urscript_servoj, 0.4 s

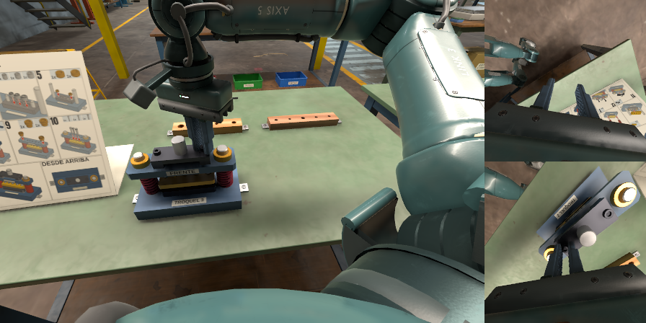R joints 117 40 -98 111 -68 92 -56, 395 -142 140, 0 -1 -100, 82 58 0, 12. L joints 137 65 -107 99 113 -113 -35, 388 361 238, 0 0 -100, 94 34 0, 40. Torso joints 297. Base. Head -32 43. Camera 99 -44 380, 62 -39 -68, -53 -85 0
servoj([2.0367, 0.7056, -1.7112, 1.9379, -1.1830, 1.6063, -0.9734]) # right
rq_move(227) # right
servoj([2.3831, 1.1414, -1.8638, 1.7246, 1.9767, -1.9681, -0.6042]) # left
rq_move(163) # left
set_torso([0.297])
set_base([0.000, 0.000, 0.0000])
set_head([-0.5581, 0.7508])

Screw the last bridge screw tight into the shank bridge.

servoj([2.1382, 0.6899, -1.8389, 1.9409, -1.1307, 1.5250, -0.0397]) # right
rq_move(255) # right
servoj([2.3821, 1.1422, -1.8645, 1.7266, 1.9758, -1.9661, -0.6037]) # left
set_torso([0.298])
set_base([0.000, 0.000, 0.0002])
